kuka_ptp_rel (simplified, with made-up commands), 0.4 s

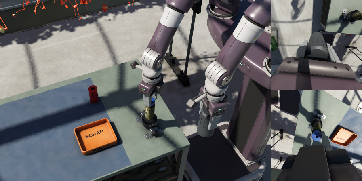R joints -24 46 21 74 0 39 -97, 491 6 175, 0 0 -100, 85 52 -1, 33. L joints 7 11 28 110 0 31 167, 385 230 265, -1 0 -100, -11 -99 0, 59. Torso joints 843. Base. Camera 935 814 1278, -28 -60 -75, -91 42 0

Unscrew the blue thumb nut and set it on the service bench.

R: PTP_REL {A1 0.03, A2 0.25, A3 -0.01, A4 -0.50, A5 -0.12, A6 0.31, A7 -47.95}
R: GRIP(19.5)
L: PTP_REL {A1 -0.02, A2 0.24, A3 -0.07, A4 -0.26, A5 -0.01, A6 0.16, A7 0.03}
L: GRIP(45.0)
